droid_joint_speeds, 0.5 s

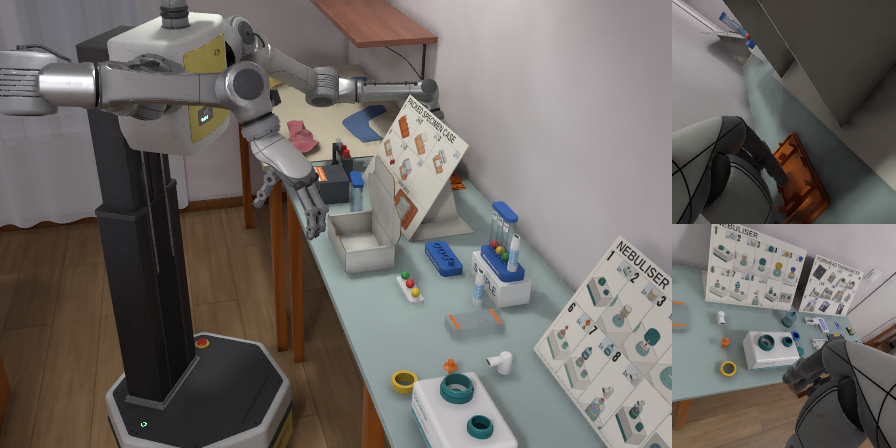R joints 67 111 -63 130 85 -66 58, 496 -478 384, -17 5 -98, 95 -26 -17, 104, tips 9 -10 133, 25 112 135, 6 113 135, -11 113 131. L joints 25 50 -3 58 87 -69 -90, 645 587 30, 29 7 -95, -45 89 -7, 24, tips 14 -23 134, 16 -79 136, 7 -47 80, -11 -44 71. Torso joints 793. Base. Camera 877 -1507 965, -24 84 -48, 96 28 0

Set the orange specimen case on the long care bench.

[0.00, 0.00, 0.00, 0.00, 0.00, 0.00, 0.00, 0.00, 0.000, 0.000, 0.000, 0.000, 0.000, 0.000, 0.000, 0.000, 0.000, 0.000, 0.000, 0.000, 0.02, -0.02, 0.00, -0.05, 0.00, 0.01, -0.04, 0.76, 0.000, 0.000, 0.000, 0.000, 0.000, 0.000, 0.000, 0.000, 0.000, 0.000, 0.000, 0.000, 0.000, 0.000, 0.000, 0.000]
